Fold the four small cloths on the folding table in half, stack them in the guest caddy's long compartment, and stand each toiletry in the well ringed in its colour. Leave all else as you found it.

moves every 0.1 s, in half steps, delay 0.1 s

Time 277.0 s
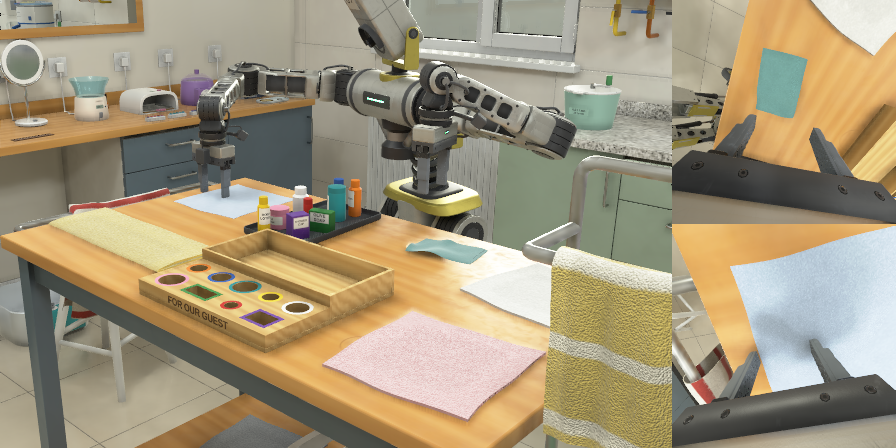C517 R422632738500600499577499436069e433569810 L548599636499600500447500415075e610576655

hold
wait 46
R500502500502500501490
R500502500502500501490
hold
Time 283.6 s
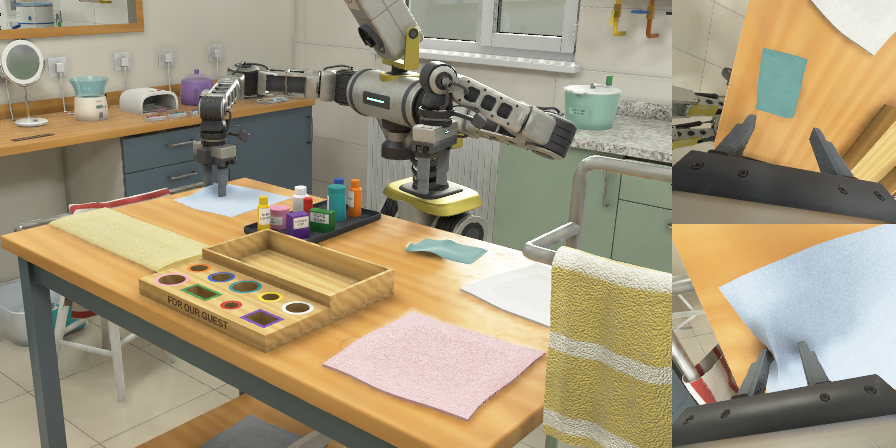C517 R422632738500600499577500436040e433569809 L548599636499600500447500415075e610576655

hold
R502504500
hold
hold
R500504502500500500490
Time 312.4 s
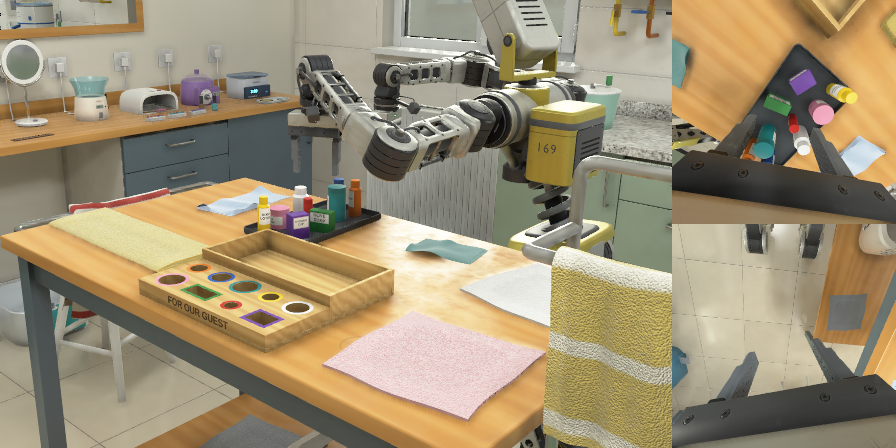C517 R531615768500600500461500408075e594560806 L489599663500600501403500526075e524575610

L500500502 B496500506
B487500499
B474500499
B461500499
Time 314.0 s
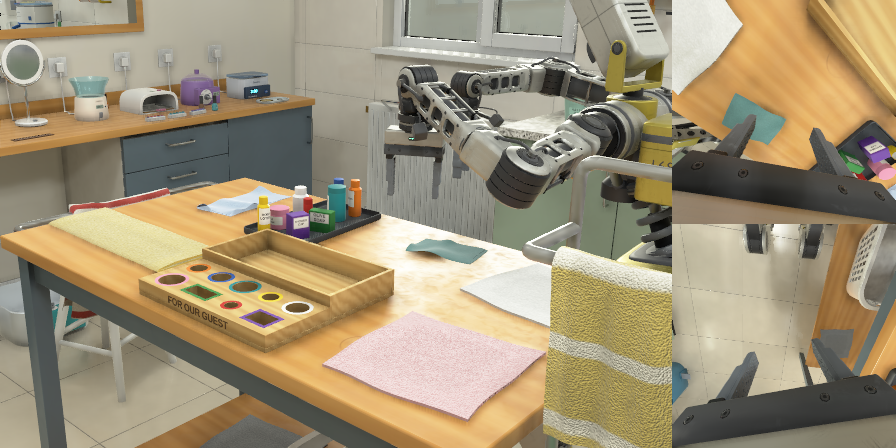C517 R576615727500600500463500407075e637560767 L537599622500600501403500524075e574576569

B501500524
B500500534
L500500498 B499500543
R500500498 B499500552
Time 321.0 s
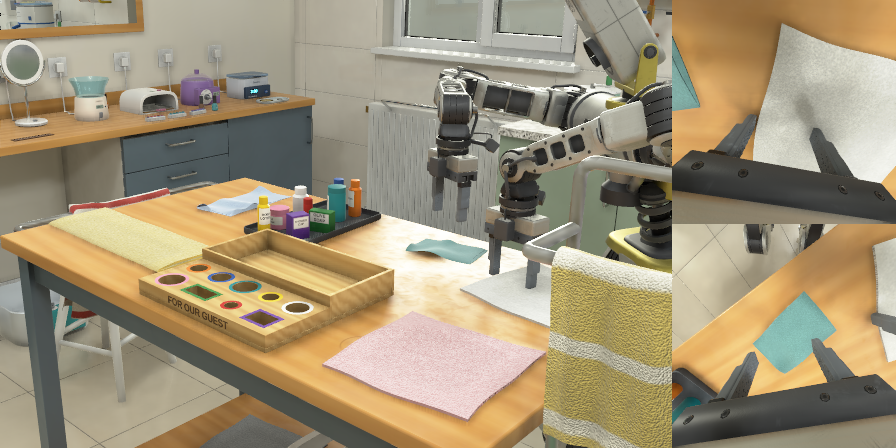C517 R558615641500600500546500411075e568560712 L582632595500600499562499422075e625545547

L501508498502500501490
L501508498502500501490
L503508497
L501508498502500500492
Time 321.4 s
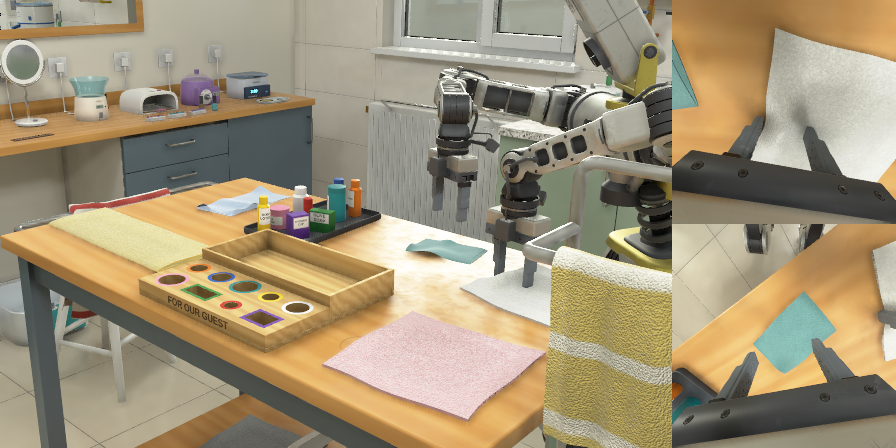C517 R558615641500600500546500411075e568560712 L582632594500600499562499422056e626546547

L501508498
L502508500502500501494
L503508497
L503508497502500500493
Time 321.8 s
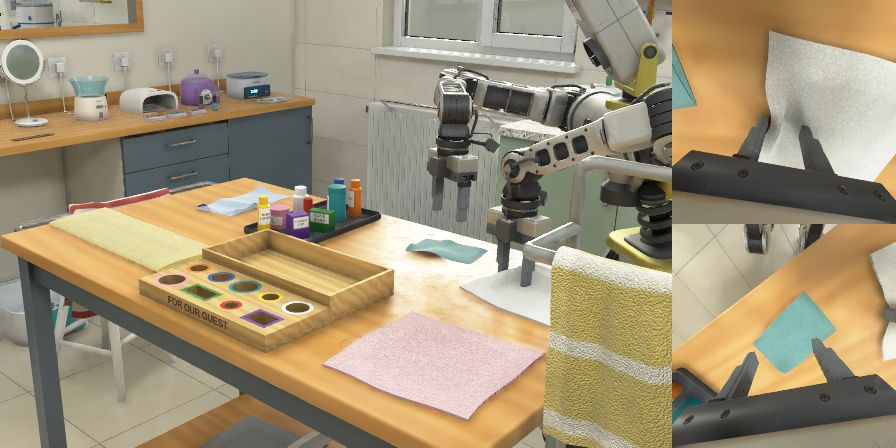C517 R558615641500600500546500411075e568560712 L583632594500600499562500422044e627546546

hold
L502508500502500500494
L503508497
L503508497500500502493
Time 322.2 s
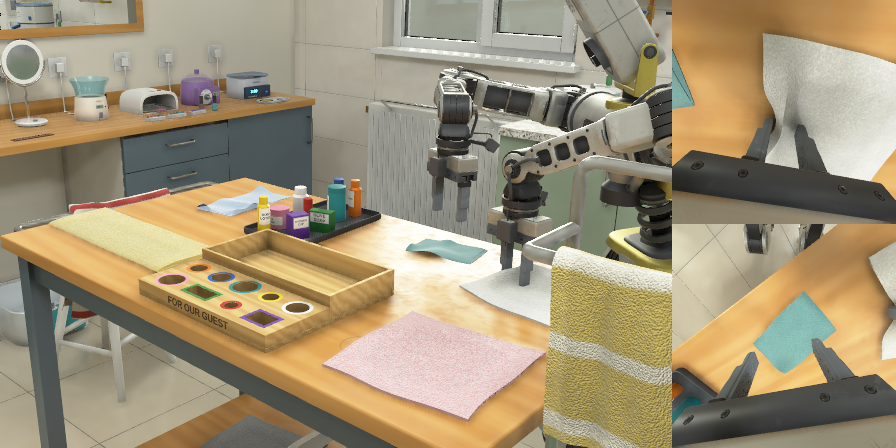C517 R558615641500600500546500411075e568560712 L583632593500600500562499422032e627546546

hold
L502508500502500500494
L503508497
L503508497502500500492
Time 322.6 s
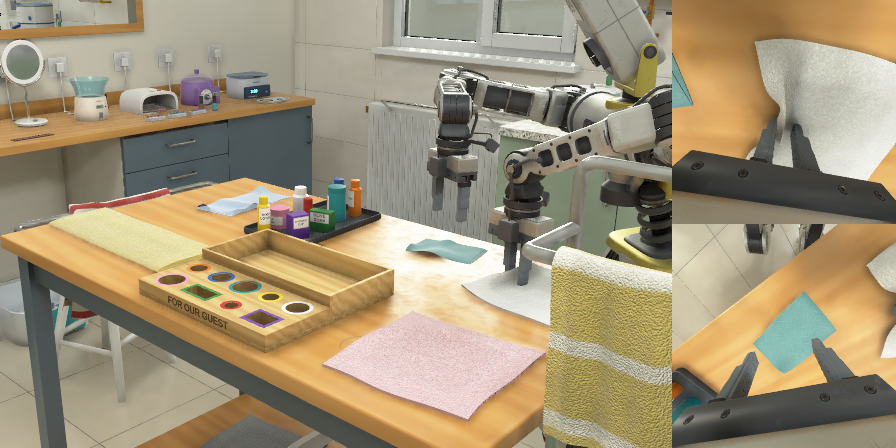C517 R558615641500600500546500411075e568560712 L583632593500600499562500422021e628546545

L503508497
L503508497500500500492
L503508497500500500492
hold
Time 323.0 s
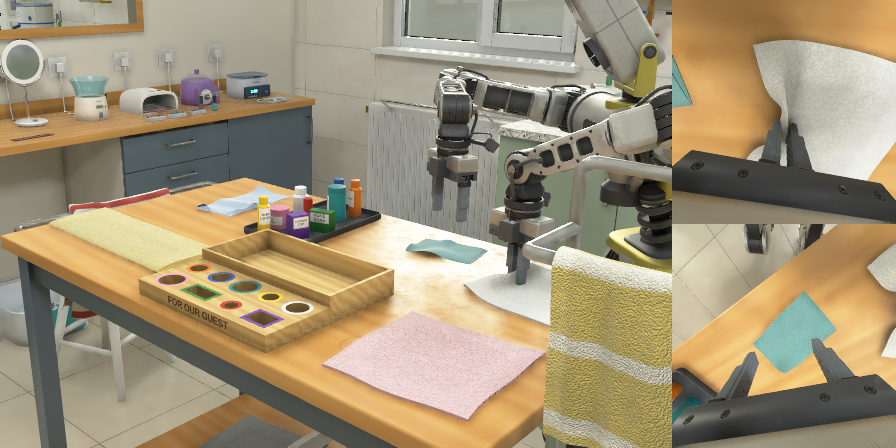C517 R558615641500600500546500411075e568560712 L583632593499600500562500421009e628546545

L505508497
hold
hold
L503508497
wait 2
L503486497504500501500
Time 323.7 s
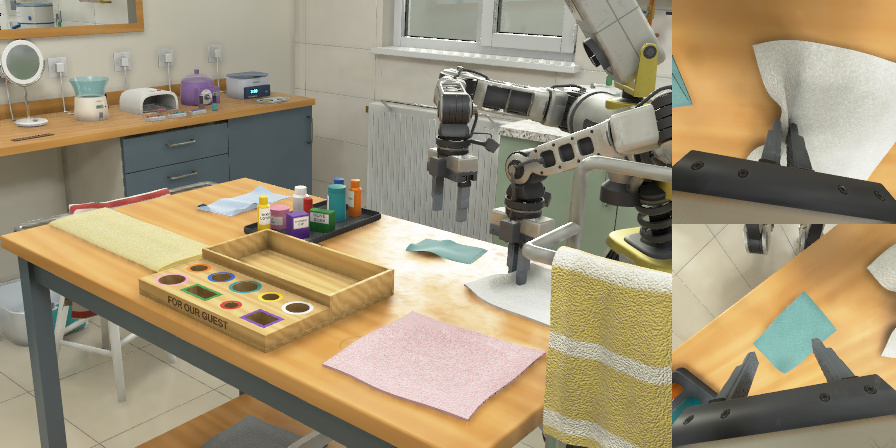C517 R558615641500600500546500411075e568560712 L584632592499600500562500422009e629546545

L503466495507500502500
L505456495508500506500
L506458492508500506500
L510462489508500506500
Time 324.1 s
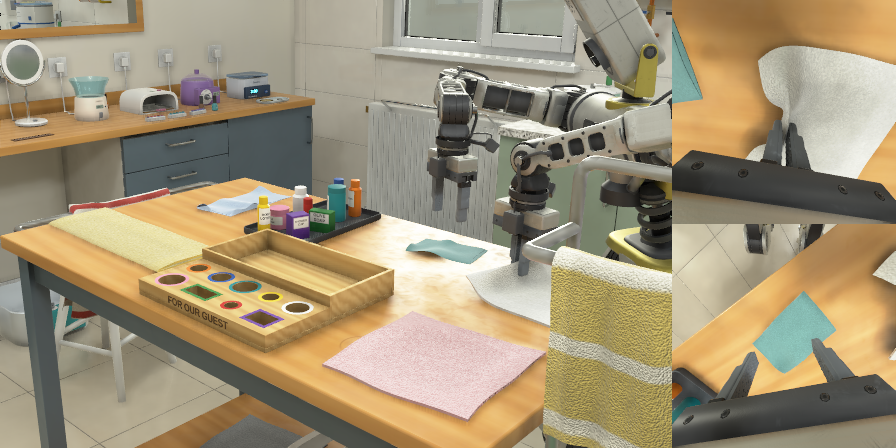C517 R558615641500600500546500411075e568560712 L584626592497600504562505422007e635546542

L511464487508500506500
L513468485507500504500
L514472482507500504500
L518476479508500506500
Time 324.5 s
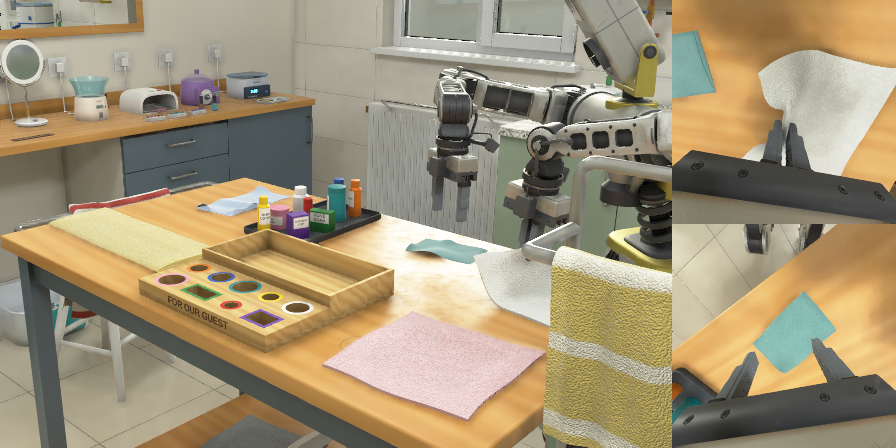C517 R558615641500600500546500411075e568560712 L587618589492599510562513422007e646549538

L519480477508500506500
L517486477507500504500
L517490477505500505500
L519496477506500507500
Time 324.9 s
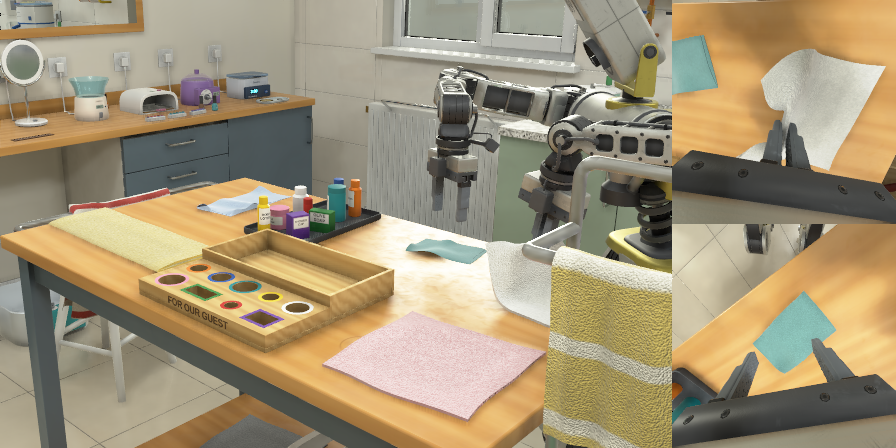C517 R558615641500600500546500411075e568560712 L590613584488598516561520423007e657559534

L519500477508500506500
L517506477508500506500
L517510477508500506500
L518516479507500504500
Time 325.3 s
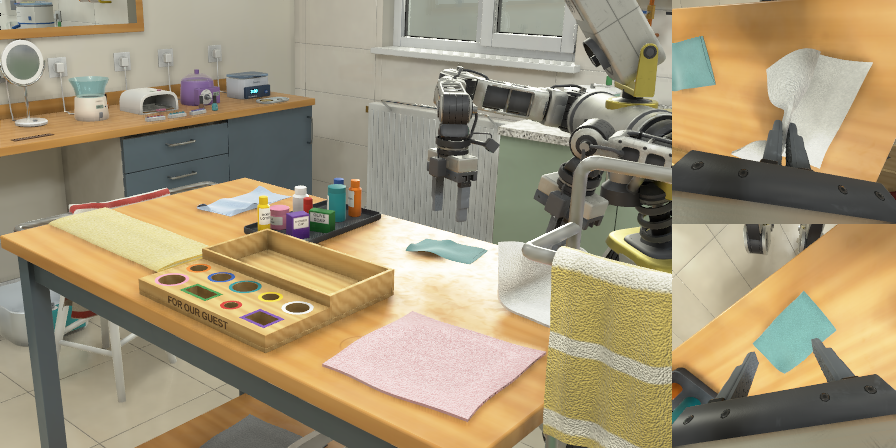C517 R558615641500600500546500411075e568560712 L595613579483596522560528425007e667573533

L516520482507498504500e534556512
L512526483505498505500
L513530485506500507500
L510532489508500506500
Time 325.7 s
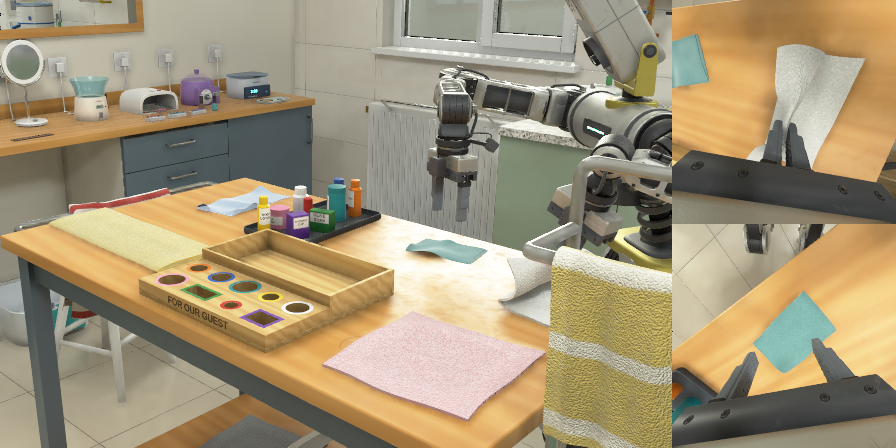C517 R558615641500600500546500411075e568560712 L598617574479594527559534427007e674587536

L508534490508500506500
L504538493507500504500
L503536497507500504500
L501522498
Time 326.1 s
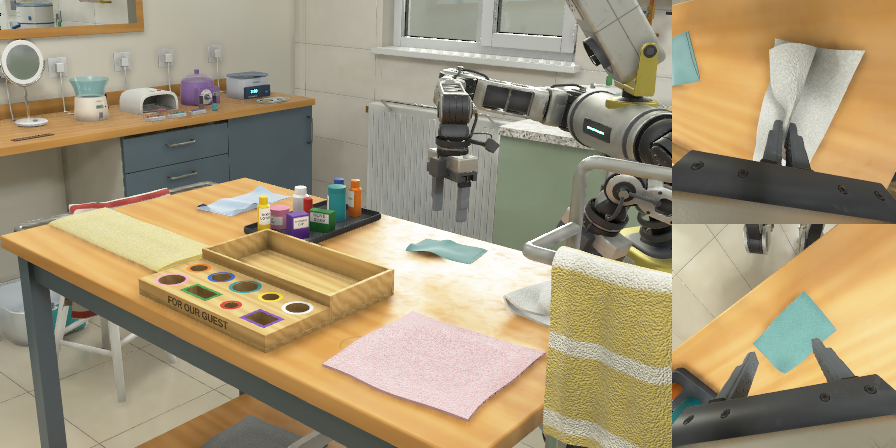C517 R558615641500600500546500411075e568560712 L600625572474591532557541429007e681597540

L500508500500500502500
hold
L500500500
hold
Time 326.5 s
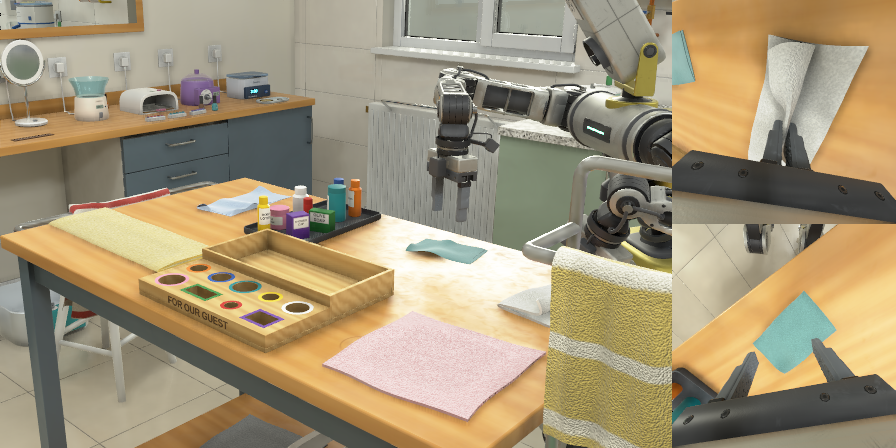C517 R558615641500600500546500411075e568560712 L600628572473590534556543429007e683600542

hold
L503500495490500492515
L506502492482500484540
L508504490477500481530
L511502485472500480529
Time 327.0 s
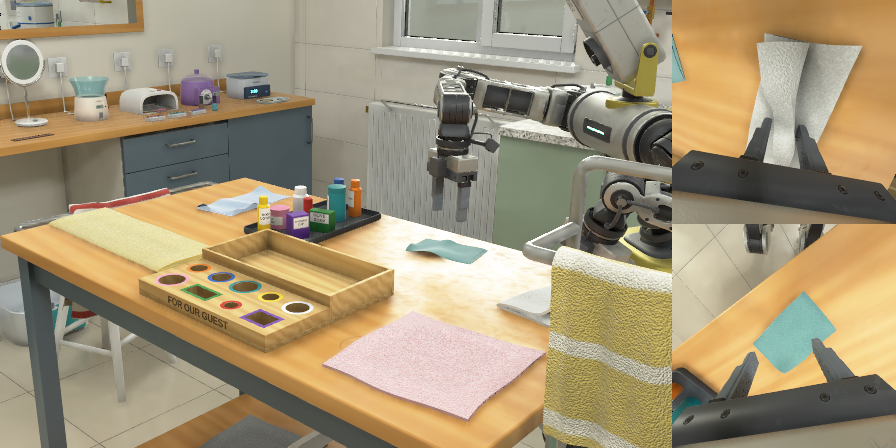C517 R558615641500600500546500411075e568560712 L601628571478594527558535427047e680595539

L513500485472500478500
L511500487474500479505
L508500492479500482500
L503498495485500487500
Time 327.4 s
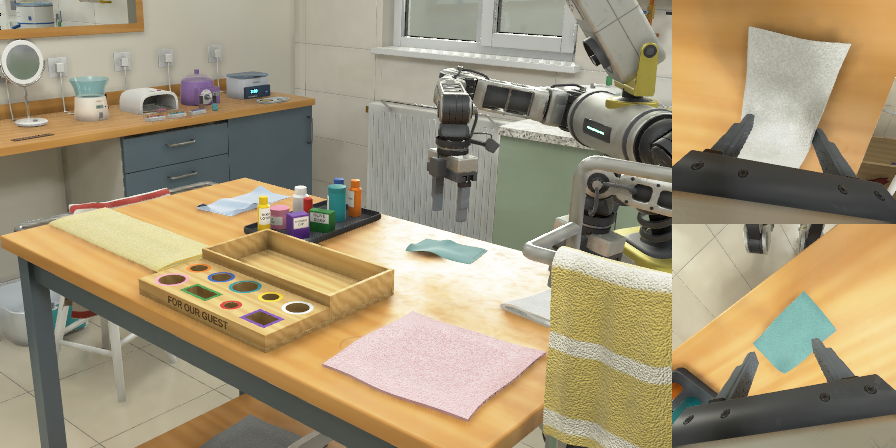C517 R558615641500600500546500411075e568560712 L603629568494600507562509422080e672582534

L501500498492500494500
hold
hold
hold
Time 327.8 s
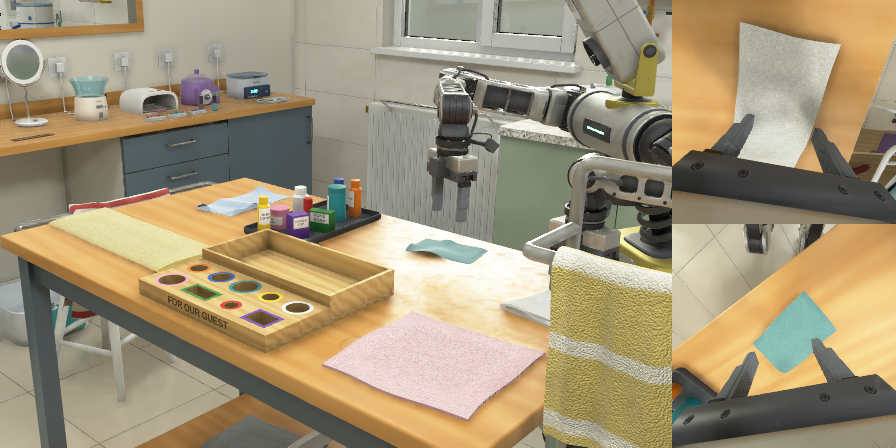C517 R558615641500600500546500411075e568560712 L604628567500600500562500422080e667575533

hold
L499472502
L498446500
L495434495
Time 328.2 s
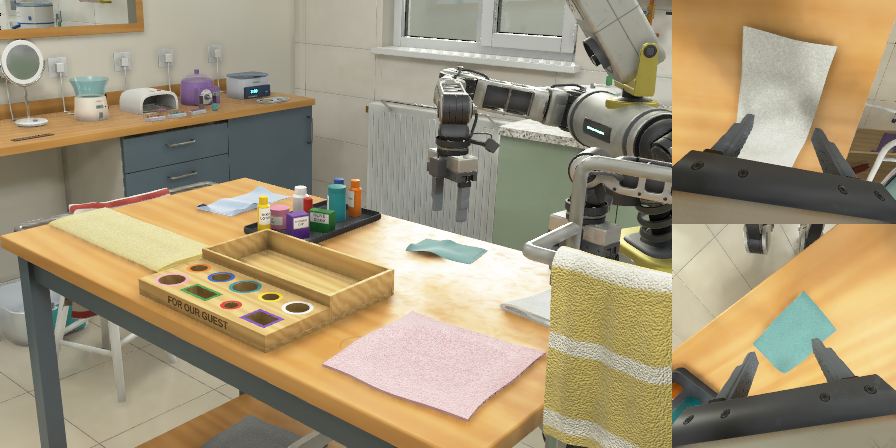C517 R558615641500600500546500411075e568560712 L604626567500600500562500422080e667575533

L490436486500498500497
L478446470500494498500
L466460455500492498500
L457478443500492500500
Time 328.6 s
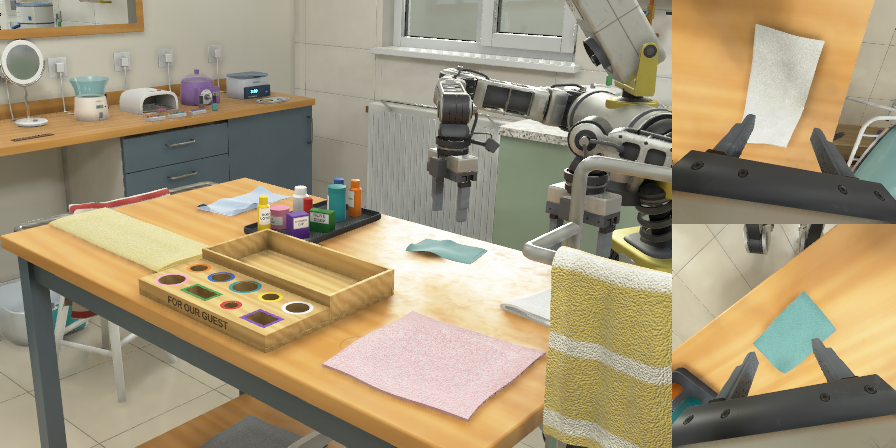C517 R558615641500600500546500411075e568560712 L600611562500600500565500424077e665570533

L451492436500492500500
L451498434500490500500e474474502
L451498434500490502500
L451500434498492500500
